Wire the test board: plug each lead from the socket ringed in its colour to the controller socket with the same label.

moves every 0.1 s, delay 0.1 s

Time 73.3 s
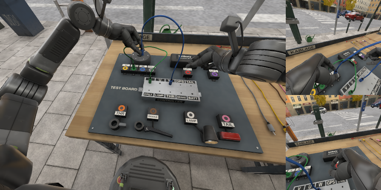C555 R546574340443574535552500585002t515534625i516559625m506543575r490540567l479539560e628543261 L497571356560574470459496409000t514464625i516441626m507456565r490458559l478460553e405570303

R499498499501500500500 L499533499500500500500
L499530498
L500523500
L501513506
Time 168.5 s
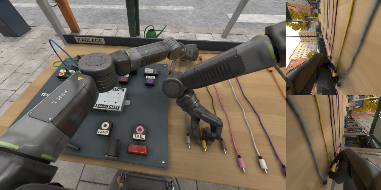C555 R552603274500567426600496496010t513529624i515564626m506543574r490541566l479539560e580519293 L561603387514567573401504515010t513471624i515436625m506457574r490460566l478461559e467561314

Lt504500500i500499500
Rt503502501i500496500 Lt503497500i500502500
Rt503505500i501494500 Lt502495500i500504500
Ri501493500
Rt503507499i501492499 Lt503495500i501506500
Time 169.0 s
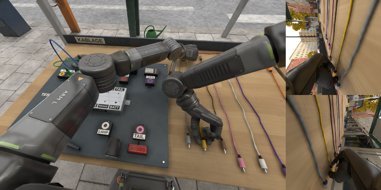C555 R552603274500567426600495496009t512530625i515564626m506543574r490541566l479539560e580519294 L561603387514566573401504515009t512470624i515436626m506457574r490460566l478461559e467561314

Rt502506500i501491499 Lt502495500i501506500
Ri501490499 Lt502495500i501507500
Rt502504500i502490499 Lt502495500i501508499
Rt502502499i501492498 Lt502499500i501507499
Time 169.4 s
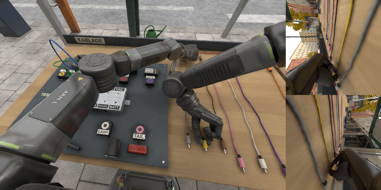C555 R552603275501567426600495496002t513535625i515561627m506543574r490541566l479539560e580519294 L561603387515566573401505515002t513465624i515439627m506457574r490460566l478461559e467561314

Rt502506498i502488496m500500499r500500499l500500499 Lt502495498i501509497m500500499
Rt503511496i503484494m500500497r500500497l501500497 Lt502491497i502513496m500500497r500500497l501499498
Rt503512496i503482494 L498503500t503488496i503515494
R498500499m500500497r500500497l501501497 L497500499m500500497r500500497l501499497
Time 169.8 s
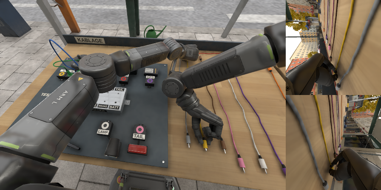C555 R552603275501567425600494496000t514537624i515560627m506544573r490541565l479539558e579519294 L561603387515566573401505516000t514464624i515440627m506457573r490460565l478461559e467561314

R497496500t502510497m500500497r500500497l501501498 L497496499i503515495m500500497r500500497
R498490500m500500497l500500498 L497491498m500500497r500500497l500500498
R499486500t501510497i502486495m500500497r500500497l500500498 L498486497t501488496m500500497r500500497l500500498
R499490500t501507498i502491497m500500497l500500498 L499488496t501492498i501510497m500500497r500500497l500500498
